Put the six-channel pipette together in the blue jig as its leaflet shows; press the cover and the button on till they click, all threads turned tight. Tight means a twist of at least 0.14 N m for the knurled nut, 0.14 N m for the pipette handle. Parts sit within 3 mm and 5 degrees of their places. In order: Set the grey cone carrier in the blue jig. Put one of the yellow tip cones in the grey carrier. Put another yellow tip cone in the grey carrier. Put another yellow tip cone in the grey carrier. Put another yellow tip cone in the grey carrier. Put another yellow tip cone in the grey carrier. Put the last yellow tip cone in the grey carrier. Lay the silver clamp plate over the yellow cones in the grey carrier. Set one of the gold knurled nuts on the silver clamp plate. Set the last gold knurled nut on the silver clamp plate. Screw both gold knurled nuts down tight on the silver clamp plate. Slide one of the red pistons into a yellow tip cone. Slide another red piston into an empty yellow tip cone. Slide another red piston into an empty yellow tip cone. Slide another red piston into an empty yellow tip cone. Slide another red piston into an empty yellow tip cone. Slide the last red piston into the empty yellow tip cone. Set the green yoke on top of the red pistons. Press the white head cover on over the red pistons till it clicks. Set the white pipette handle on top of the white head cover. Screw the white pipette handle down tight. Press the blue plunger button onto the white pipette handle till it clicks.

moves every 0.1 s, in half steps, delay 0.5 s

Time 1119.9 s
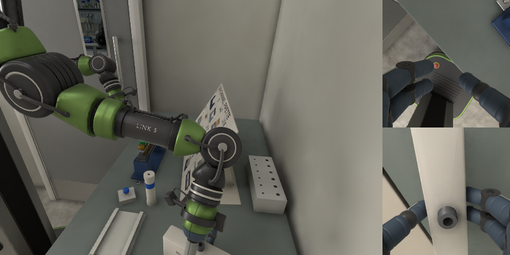C529 R508610319502600503546496589032t500475645i512525646m488525647e432532346 L433604450508599515555508417026t500522645i512479647m488479647e333545466

R458430566500450502500
R451458579500450502500
R443478596500446500500
R435492615500438500500
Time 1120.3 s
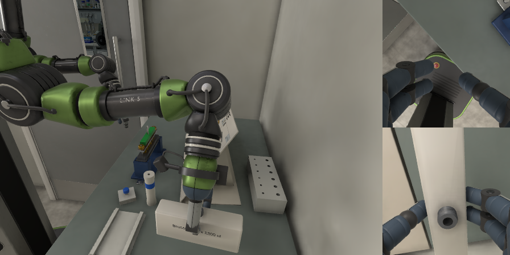C529 R506586322501600504520496598032t500475645i512525646m488525647e423537349 L433604450508599515555508417026t500522645i512479647m488479647e333545466

R432496631500432500500
R433498641500426500500
R440498647502426500500
R448500650502426500500
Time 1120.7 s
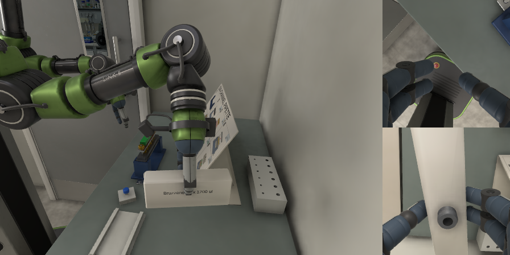C529 R500573332500600504490496599032t500475645i512525646m488525647e415541353 L433604450508599515555508417026t500522645i512479647m488479647e333545466

R458500651502428502500
R469500654502430502500
R479498655502434500500
R487500658502436500500
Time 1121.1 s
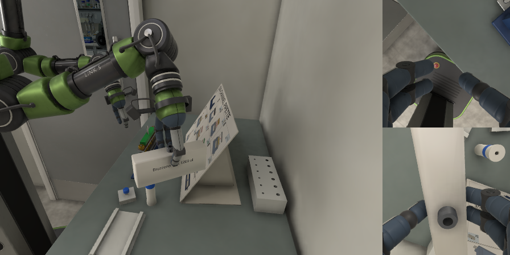C529 R489572352499600502454497589032t500475645i512525646m488525647e402546357 L433604450508599515555508417026t500522645i512479647m488479647e333545466

R491500656502442500500
R493504651502448500500
R493510633502458500500
R492516605502468500500
